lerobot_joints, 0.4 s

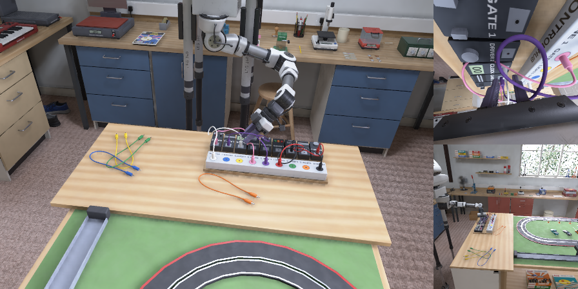R joints -106 72 96 110 70 73 -111, 596 201 83, 24 -62 -75, 93 36 0, 28. Torso joints 671. Base. Camera 1778 253 890, -80 -12 -58, -16 99 2
{"j1.pos": -105.8, "j2.pos": 72.0, "j3.pos": 96.0, "j4.pos": 110.0, "j5.pos": 70.5, "j6.pos": 73.5, "j7.pos": -110.6, "grip.pos": 26, "t1.pos": 671.3, "forward.pos": 0.0, "left.pos": 0.0, "turn_left.pos": 0.0}

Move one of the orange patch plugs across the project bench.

{"j1.pos": -91.2, "j2.pos": 92.8, "j3.pos": 88.0, "j4.pos": 111.1, "j5.pos": 74.1, "j6.pos": 83.9, "j7.pos": -118.3, "grip.pos": 26, "t1.pos": 668.0, "forward.pos": 0.1, "left.pos": 0.2, "turn_left.pos": 0.0}
